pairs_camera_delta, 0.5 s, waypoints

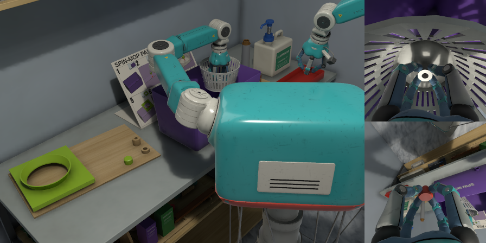R 444 -187 1413, -4 65 76, -90 -35 25, 21, tips 0 -17 122, 18 0 123, 0 17 122, -16 0 122. L 155 -177 1661, 5 83 56, 56 -49 67, 21, tips 0 16 123, 16 0 122, 0 -18 123, -18 0 123. Base. Camera 961, -5 -83 -55

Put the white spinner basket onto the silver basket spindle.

R: position x=+0 y=+0 z=-1 grip=-15 thumb thumb_x=+2 thumb_y=+28 thumb_z=-20 index index_x=-40 index_y=-4 index_z=-35 middle middle_x=+6 middle_y=-35 middle_z=-28 ring ring_x=+32 ring_y=-5 ring_z=-23 | L: position x=+5 y=+5 z=+7 rotation rx=+0.3 ry=+0.1 rz=-0.1 grip=-15 thumb thumb_x=+0 thumb_y=-21 thumb_z=-12 index index_x=-28 index_y=+0 index_z=-19 middle middle_x=+0 middle_y=+32 middle_z=-21 ring ring_x=+31 ring_y=+0 ring_z=-20 | base forward=+0 left=+0 turn_left=+0.0
